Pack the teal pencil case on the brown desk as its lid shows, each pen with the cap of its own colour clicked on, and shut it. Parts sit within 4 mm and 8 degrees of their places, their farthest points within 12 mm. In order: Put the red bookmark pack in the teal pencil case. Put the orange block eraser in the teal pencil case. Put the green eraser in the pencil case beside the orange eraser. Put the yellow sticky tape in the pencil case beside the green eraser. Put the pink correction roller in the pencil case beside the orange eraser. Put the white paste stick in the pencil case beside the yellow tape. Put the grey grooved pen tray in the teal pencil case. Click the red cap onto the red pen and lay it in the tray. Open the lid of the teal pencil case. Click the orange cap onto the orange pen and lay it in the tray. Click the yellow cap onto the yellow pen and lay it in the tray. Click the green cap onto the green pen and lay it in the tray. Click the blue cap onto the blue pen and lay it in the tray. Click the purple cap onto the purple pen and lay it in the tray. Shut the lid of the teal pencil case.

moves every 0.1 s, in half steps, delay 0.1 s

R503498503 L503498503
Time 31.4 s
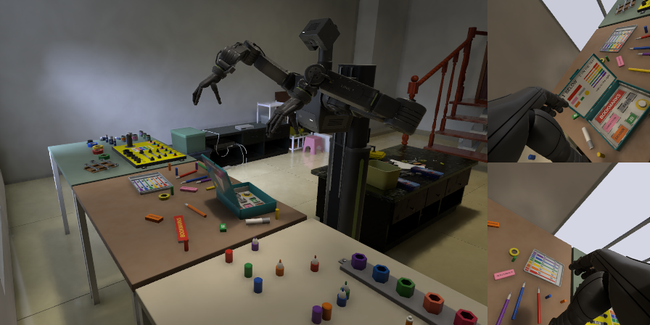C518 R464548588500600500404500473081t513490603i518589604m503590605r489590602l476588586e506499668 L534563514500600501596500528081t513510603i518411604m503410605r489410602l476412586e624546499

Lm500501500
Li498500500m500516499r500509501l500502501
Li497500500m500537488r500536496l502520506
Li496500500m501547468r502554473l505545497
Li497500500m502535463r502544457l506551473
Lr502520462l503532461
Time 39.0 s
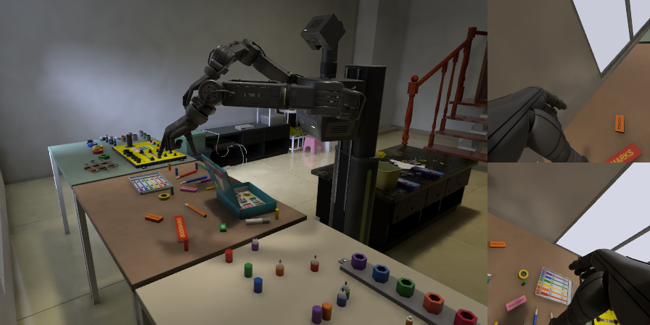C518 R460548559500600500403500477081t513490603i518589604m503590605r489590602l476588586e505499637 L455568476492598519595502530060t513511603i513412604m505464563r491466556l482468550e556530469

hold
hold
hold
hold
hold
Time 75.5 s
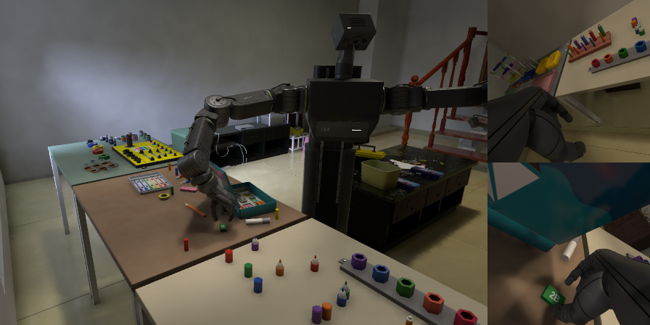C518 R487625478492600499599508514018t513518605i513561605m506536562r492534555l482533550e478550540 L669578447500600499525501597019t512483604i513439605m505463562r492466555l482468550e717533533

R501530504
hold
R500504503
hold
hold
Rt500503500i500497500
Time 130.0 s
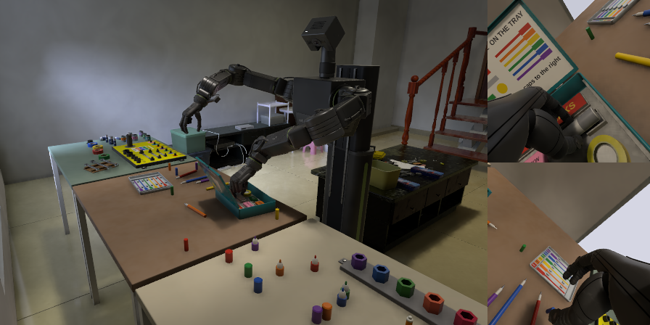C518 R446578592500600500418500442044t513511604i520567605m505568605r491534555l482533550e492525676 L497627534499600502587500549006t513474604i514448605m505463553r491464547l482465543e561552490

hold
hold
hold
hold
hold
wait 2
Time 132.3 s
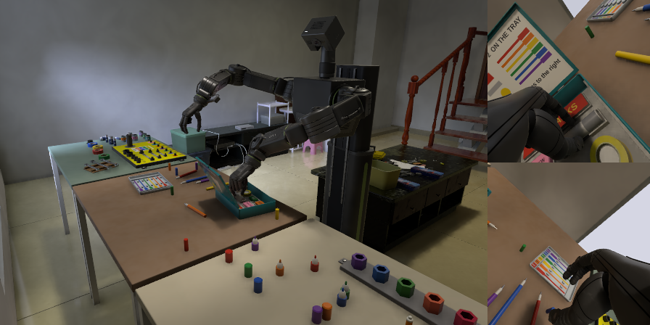C518 R446578592500600500418500442044t513511604i520567605m505568605r491534555l482533550e492525676 L497623534500600499587500549009t513476604i513445605m505463553r491464547l482465543e560549490

L503428500t500502500m500500505r500502506l500502505e497432503
L503448500m500500505r500501503e500452500
L503472500m500500504l500500503
Li499500500m500501503r500500502l501500501
Lm500500502l501500501
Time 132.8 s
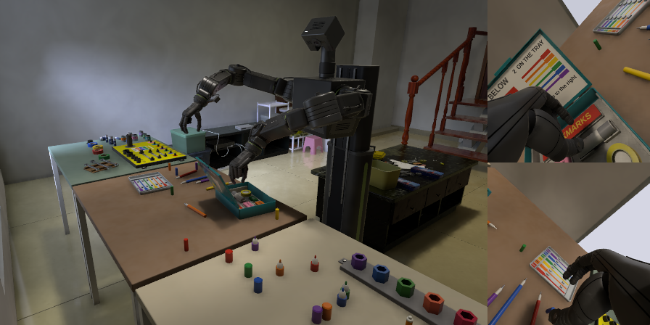C518 R446578592500600500418500442044t513511604i520567605m505568605r491534555l482533550e492525676 L497612534500600499587500549012t513478604i513443605m506463561r491466552l481467548e560540489

L500498500l501500501
Lr500500502l500500501
Ll500500501
hold
B500499500
B502494502
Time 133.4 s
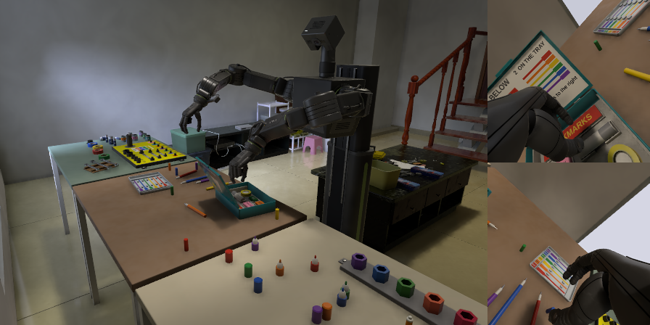C518 R446578592500600500418500442044t513511604i520567605m505568605r491534555l482533550e492525676 L497612534500600499587500549012t513478604i512443605m506463562r491466555l482467550e560540489

B505485504
B508475507
B511467509
B514459512
B516452514
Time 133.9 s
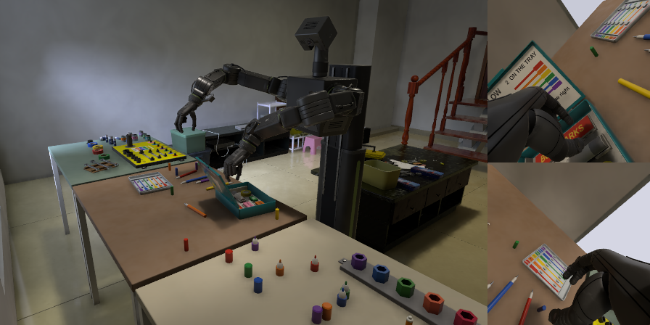C518 R437578598500600500420500440044t513511604i520567605m505568605r491534555l482533550e480525684 L489612541500600499586500551012t513478604i512443605m506463562r491466555l482467550e553540499

B518446516
B520441517
B522436518
B523433518
B523432519
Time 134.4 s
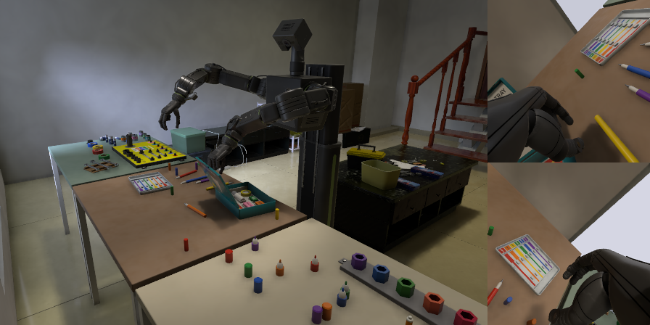C518 R414578612500600500424500435044t513511604i520567605m505568605r491534555l482533550e453525700 L470612558501600499583500557012t513478604i512443605m506463562r491466555l482467550e537540520

B524431520
B524432520
B523433519
B521437518
B520440517
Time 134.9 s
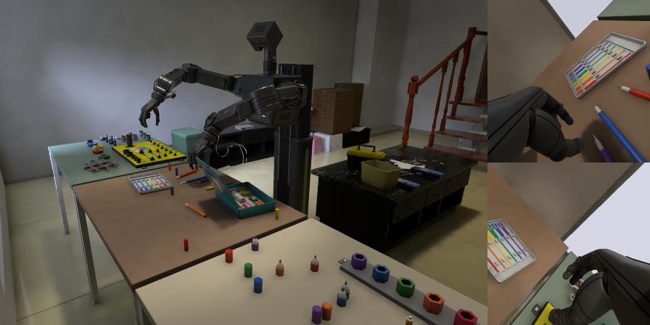C518 R388578625500600500428500430044t513511604i520567605m505568605r491534555l482533550e421525716 L448612576501600499578500562012t513478604i512443605m506463562r491466555l482467550e518540542

B518446515
B516452513
B514460512
L506498498500500500500 B511467510
B508476507
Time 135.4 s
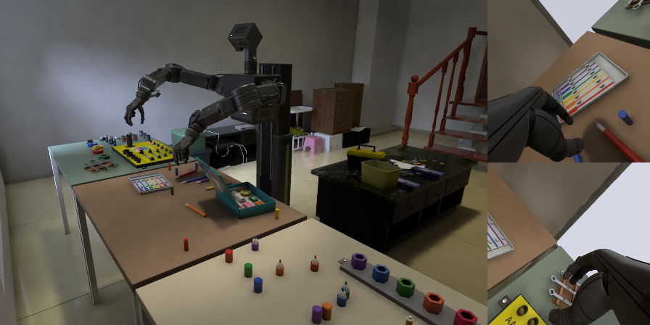C518 R370578633500600500432500427044t513511604i520567605m505568605r491534555l482533550e398525725 L432612587501600499575500566012t513478604i512443605m506463562r491466555l482467550e504540556

B505485504
B502494502
L504500499
hold
hold
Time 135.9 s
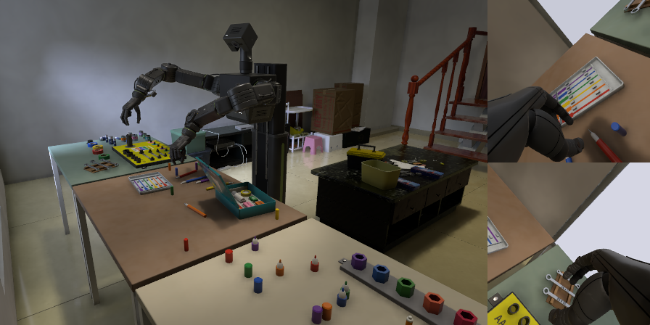C518 R368578634500600500432500426044t513511604i520567605m505568605r491534555l482533550e395525727 L430612588501600499575500566012t513478604i512443605m506463562r491466555l482467550e501540559

hold
hold
R503498500 Lt500504501i500495501m499500504
Lt500513502i500485502m499498517
Lt500524501i505475500m498480535
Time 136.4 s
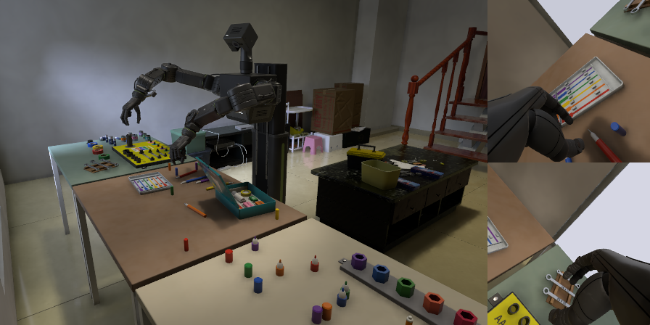C518 R368578634500600500432500426044t513511604i520567605m505568605r491534555l482533550e395525727 L430612588501600499575500566019t513482605i512437607m505464568r491466555l482467550e501540559

Lt500527498i505477498m498453537
Lt500520497i505483497m500455524
Li504491498m502467507
Lm502485500
hold
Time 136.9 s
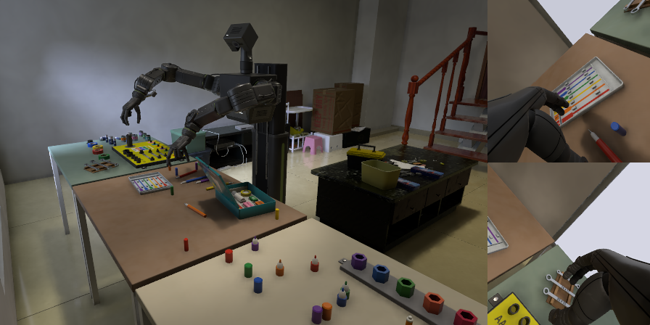C518 R368578634500600500432500426044t513511604i520567605m505568605r491534555l482533550e395525727 L430612588501600499575500566081t513510603i519411604m505413605r491466555l482467550e501540559

Lt500501500
hold
hold
L489502494497506505500t500491501i500508501m500504500
L476506484494512511500t500488501i500513501m500510500
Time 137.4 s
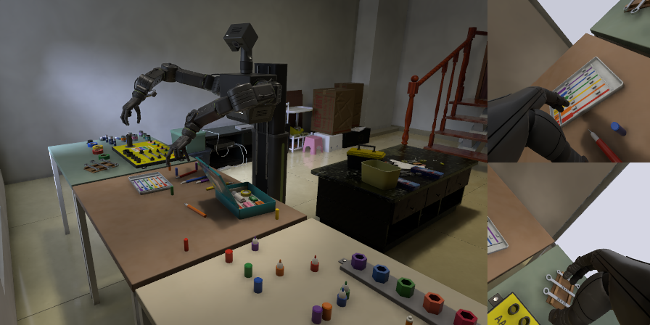C518 R368578634500600500432500426044t513511604i520567605m505568605r491534555l482533550e395525727 L430612588501600499575500566081t513509604i520413605m505411605r491466555l482467550e501540559

L454514471487522519500t500489501i500514501m500512500
L439518463484528524500t500489500i500512500m500512500
L440518464482528526500t500488500i500512500m500512500e500524500
L450516469487524522500t500488500i500511500m500512500e500520500
L469510482492516515500t500488500i500512500m500512500e500514500
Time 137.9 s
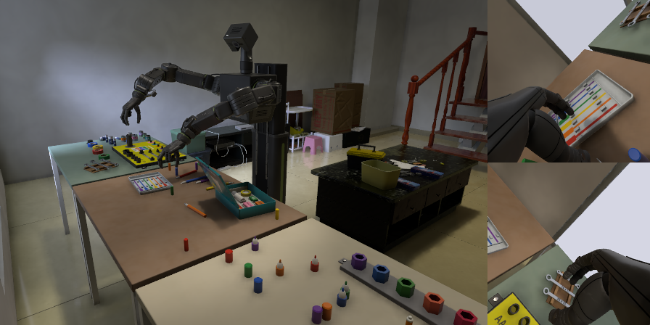C518 R368578634500600500432500426044t513511604i520567605m505568605r491534555l482533550e395525727 L419615582486599491583516553044t513490605i520434605m505431605r491466555l482467550e501544559

Lt500489500i500512500m500512500e500508500
Lt500490500i500508500m500512500
L500498500t500491500i500506500m500507500
Lt500497500m500505500
Lt500496500m500503500
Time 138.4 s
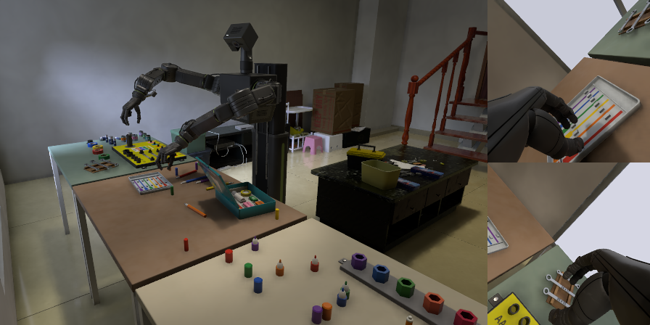C518 R368578634500600500432500426044t513511604i520567605m505568605r491534555l482533550e395525727 L417616581483598490585520549017t512476605i520447606m505445605r491466555l482467550e501545559

L502500499t501492498i499505499m500505499
L502512499t500497499i500502499m500501499
L502528499500500503500t500501500i500499500m501500500
L501548502t500503501m500499501
L501560502
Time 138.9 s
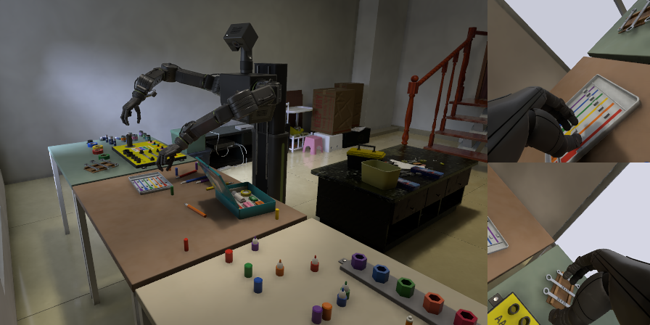C518 R368578634500600500432500426044t513511604i520567605m505568605r491534555l482533550e395525727 L417620580482598490584521549013t513473604i520448605m506448605r491466555l482467550e501547559

L501558502e485536510
L503548500
L503530500
hold
hold
